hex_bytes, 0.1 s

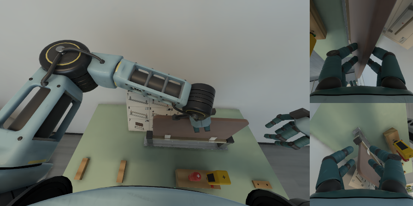R 440 368 150, -14 98 11, -62 0 -79, 35, tips 18 -25 131, 19 26 132, -19 25 131, -19 -25 131. L 189 393 216, 37 90 24, -5 -24 97, 11, tips 18 13 129, 19 -14 131, -19 -14 131, -19 13 130. Base. Camera 678, 0 78 63, 100 0 0

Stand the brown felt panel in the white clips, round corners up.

800800800800800800B0D80080080080080080080080080080080080080D7F5826800800800FFF800800800800800800800800800800800800800800800
